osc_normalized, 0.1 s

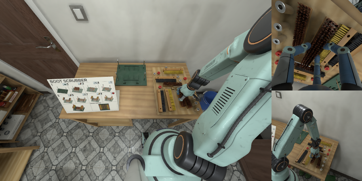R 333 -152 81, 1 0 -100, 0 100 0, 38, tips 0 -27 147, 22 15 146, -23 15 146. Base. Head 0 62. Camera 34 210 741, 47 0 -88, 0 -100 0

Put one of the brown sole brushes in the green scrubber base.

[0.030, 0.047, 0.089, 0.000, 0.000, 0.000, 0.68, 0.000, 0.000, 0.000, 0.000, 0.000, 0.000, 0.000, 0.000, 0.000, 0.000, 0.000, 0.000, 0.000, 0.000]
